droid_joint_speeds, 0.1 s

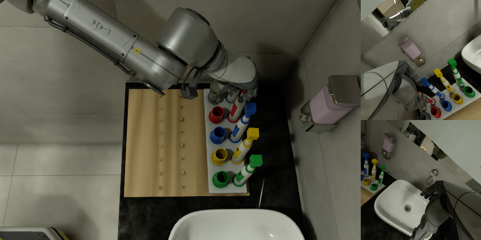R joints 92 31 -60 91 -120 95 -106, 619 61 389, 0 0 -100, 100 0 0, 104, tips 9 -10 133, 25 112 135, 7 113 135, -11 113 131. L joints 78 75 -90 88 72 -40 44, 766 466 275, 3 0 -100, -100 -2 -3, 18, tips 15 -27 134, 17 -75 135, 7 -47 79, -11 -43 71. Torso joints 846. Camera 622 135 926, 4 39 -92, 100 0 5

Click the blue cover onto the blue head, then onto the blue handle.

[0.00, 0.00, 0.00, -0.02, 0.00, -0.01, -0.01, 0.00, 0.000, 0.000, 0.000, 0.000, 0.000, 0.000, 0.000, 0.000, 0.000, 0.000, 0.000, 0.000, 0.00, 0.20, 0.03, 0.29, 0.08, -0.08, -0.05, 0.83, 0.000, 0.000, 0.000, 0.000, 0.000, 0.000, 0.000, 0.000, 0.000, 0.000, 0.000, 0.000, 0.000]
